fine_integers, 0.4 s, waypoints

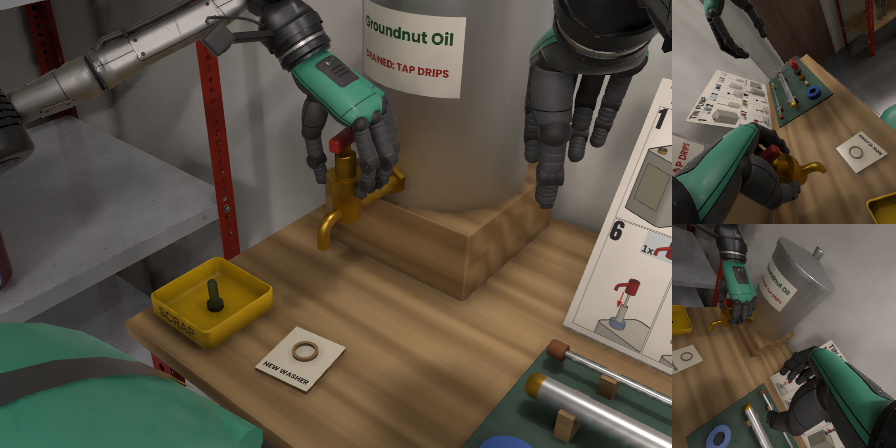R 522 -199 292, -1 0 -100, 92 38 -1, 54, tips 14 12 125, 21 81 125, 4 82 125, -13 82 122, -28 84 110. L 599 41 175, 0 -1 -100, 1 100 -1, 40, tips 16 -19 124, 21 -74 125, 4 -74 125, -12 -69 122, -28 -71 110. Camera 35 -337 554, 69 48 -54, 56 -83 -2
52211,-19939,29212,-17394,-26093,130,5418,1449,1226,12474,2140,8138,12530,375,8150,12521,-1268,8191,12191,-2781,8446,10958,59857,4107,17461,-116,-31388,150,4023,1637,-1882,12441,2134,-7367,12522,381,-7443,12522,-1237,-6865,12171,-2780,-7139,10964

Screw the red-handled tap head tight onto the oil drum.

52224,-19944,29225,-17335,-26106,1,5442,1459,1205,12473,2137,8156,12531,380,8147,12517,-1264,8160,12190,-2778,8443,10960,59846,4100,22392,-95,-31378,131,6018,1546,-867,12384,2141,-8384,12521,378,-8307,12525,-1239,-8425,12176,-2780,-8536,10964
